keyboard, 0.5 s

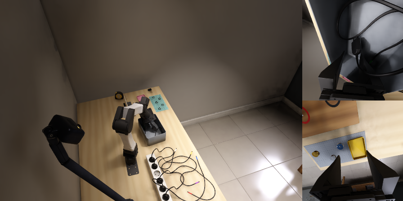R 302 1001 213, -2 100 3, -28 -3 96, 75. L -21 1072 980, 30 88 38, -88 41 -24, 45. Camera 1129, -2 65 76, 100 3 0

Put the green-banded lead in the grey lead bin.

L> a13 r100 s20 k5 q1 j18 x1
